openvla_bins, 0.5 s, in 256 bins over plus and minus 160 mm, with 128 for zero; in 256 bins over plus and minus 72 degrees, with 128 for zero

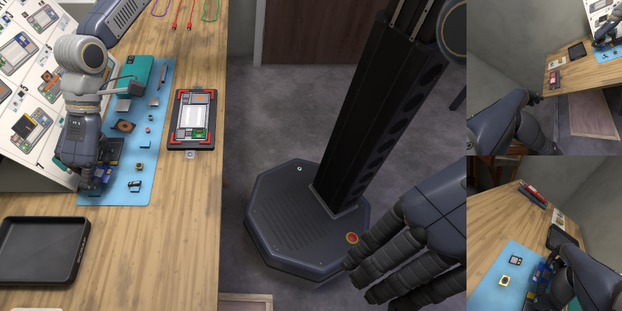R -271 38 645, -1 59 81, -16 79 -59, 23, tips 17 21 106, 17 73 107, 6 45 63, -10 41 57, -22 41 52. L 169 85 313, 1 59 81, 89 -37 26, 96, tips 15 12 123, 21 -106 124, 4 -106 125, -13 -107 122, -28 -104 102. Base. Camera 1420, -1 -59 -81

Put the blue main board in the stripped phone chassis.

178 73 160 129 157 166 22 128 128 128 128 128 128 128 128 128 127 130 127 128 129 127 128 128 128 128 128 128 255 128 128 128 128 128 128 128 128 128 128 128 128 128 128 128 128 128 128
